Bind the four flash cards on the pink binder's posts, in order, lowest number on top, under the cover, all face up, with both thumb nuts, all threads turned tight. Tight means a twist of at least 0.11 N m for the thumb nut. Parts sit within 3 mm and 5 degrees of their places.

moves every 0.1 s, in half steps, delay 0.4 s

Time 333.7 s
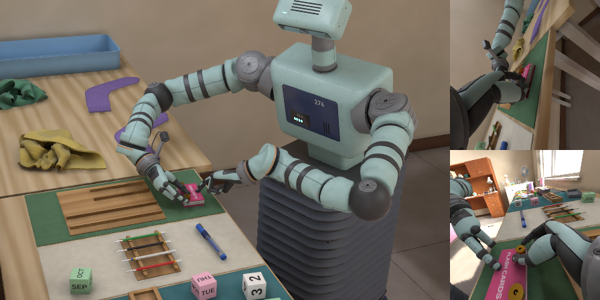C526 R484711607582557500500500400014t513521605i513558606m506537562e457681703 L502715609465593489586528457000t528435579i524407602m505466553e588676550

hold
R498502499502500501500t497500501i500497500
Rt499503501i500494500
hold
Rt499505500i500494500
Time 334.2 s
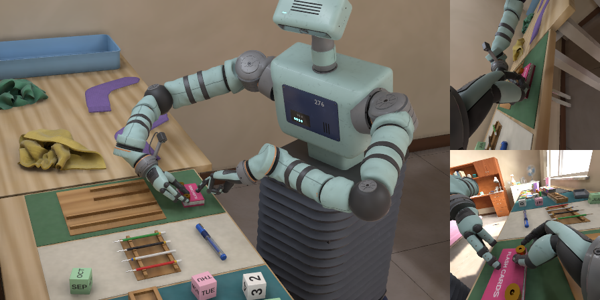C526 R484711607582557503505499400014t513521604i513558606m506537562e457682701 L502715609465593489586528457000t528435579i524407602m505466553e588676550

Rt498506500i500494500
Rt499507499i500499499
Rt498503499i500496499
Rt500515495i503483494m500500499
Rt501526489i505472487m500500497
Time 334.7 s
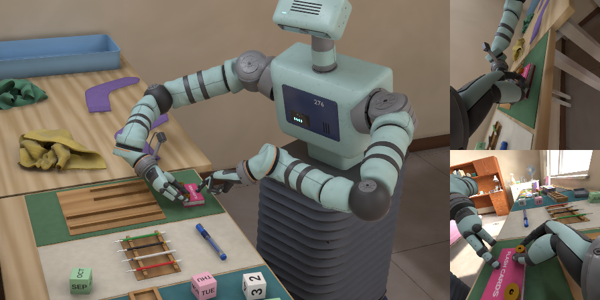C526 R484711607582558504505500400010t514523605i513553606m506537562e457681701 L502715609465593489586528457000t528435579i524407602m505466553e588676550

R498500499500504500500t502534483i507465480
R499500502500520500500t501527488i505472486m500500497
R500500506500538500500t501528488m500500497
R500502506500546500500t502531485i506470483
R501502504500544500500t504533483i507467480m500500497 Li500535503
R501502503498528499500e497478528
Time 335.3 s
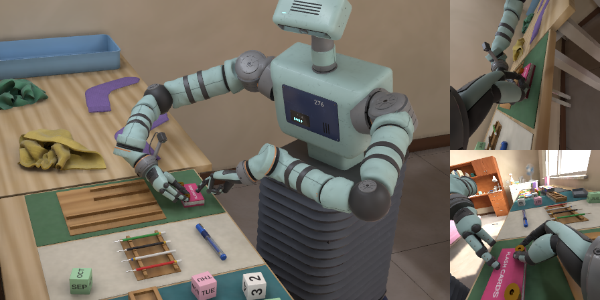C526 R484711607582558501501500400005t515526605i514550606m506537559e457681701 L502715609465593489586528457000t528435579i524407602m505466553e588676550

R500502500m500500498
R498502499500504500500m500500498
hold
hold
R498500499500500500500m500501498 Li500534504
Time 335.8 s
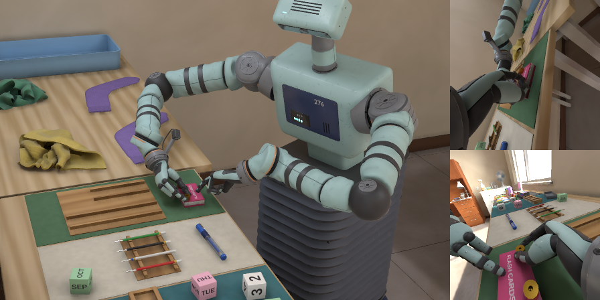C526 R484711608578558475469500405004t513527604i513551606m506537555e457677713 L502715609465593489586528457000t528435579i524407602m505466553e588676550

hold
hold
hold
R500500500500500500500
hold
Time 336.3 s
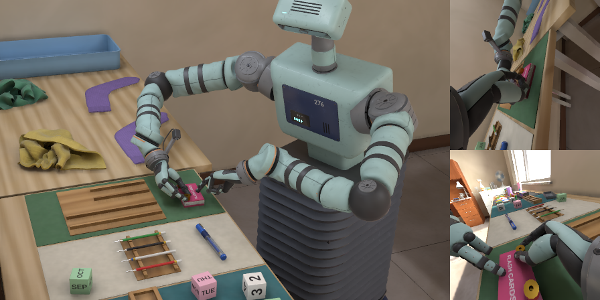C526 R484711608578558475469500405005t513527604i513551606m506538553e457676713 L502715609465593489586528457000t528435579i524407602m505466553e588676550

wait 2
Rt505530485i507468482
R498500499t502516495i503483494
R498500499500502500500t500499500i500501500
R498502499
Rt500499500i500501500
Rt499498500i499501500
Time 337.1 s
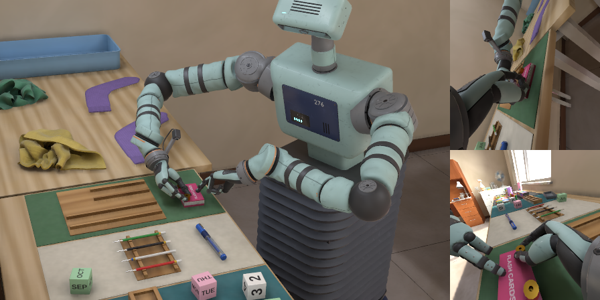C526 R484711608578558475469500405005t513527604i513551606m506538552e457676714 L502715609465593489586528457000t528435579i525407602m505466553e588676550

Rt499497500i500503500
R501500498t499494500i500506499m500500502 Li499534503
Rt498494500i500506499m500499506
Ri500503499m500498507
Rt497496500i499500500m500499506
Ri500499500m500500505
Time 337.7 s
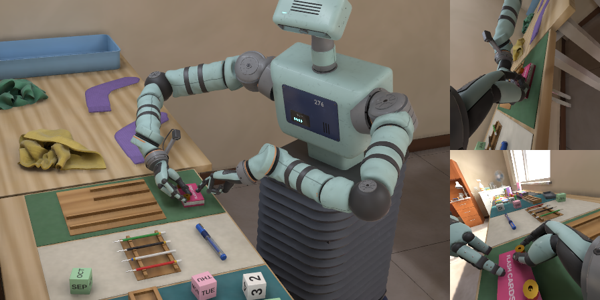C526 R484711608577558474469500405010t514524604i513555606m506538552e457676714 L502715609465593489586528457000t528435579i525407602m505466553e588676550

Rm500500502
Rt496498500m499500502
hold
hold
R498500499500496500500t496499500 Li500534504
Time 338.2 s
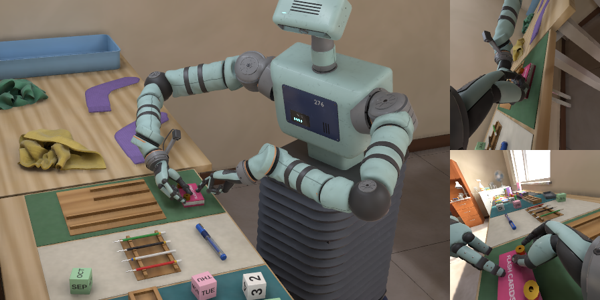C526 R484711608577558474469500405016t514519604i512559605m506536561e457676713 L502715609465593489586528457000t528435579i524408602m505466553e588676550

R498500499500492500500
R499502497500484500500
R499502497500478500500t496500500 Li499534504
R499500497500480500500
R499500497500484500500
R499500497500490500500t495500500
hold
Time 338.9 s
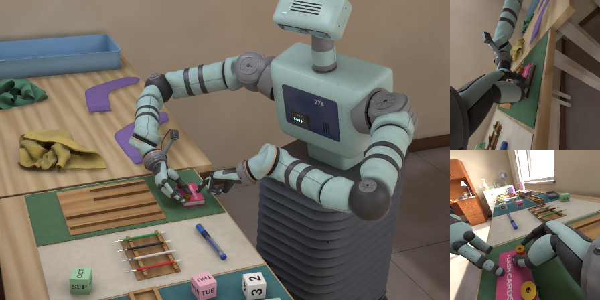C526 R484711608579558480475500403016t514519604i513559605m505536562e457678712 L502715609465593489586528457000t528435579i525407602m505466553e588676550

R500502500t495501500
hold
hold
Rt495501500
R500502500500496500500
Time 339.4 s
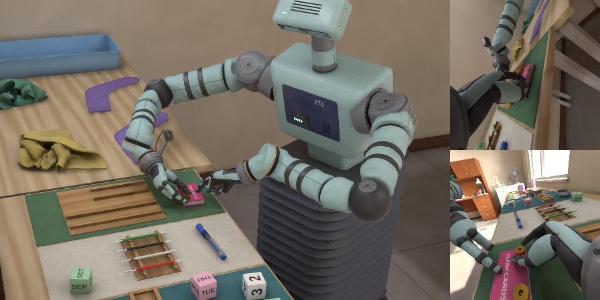C526 R484711608581558489487500401015t513519605i513559605m505536562e457680708 L502715609465593489586528457000t528435579i524407602m505466553e588676550

R500502500498492499500
R499502497498484499500t495501499
R499502496500474500500
R499502496500470500500
R499502496497468501500
R499502496499468502500e507514447
R499502496500468500500t494499500
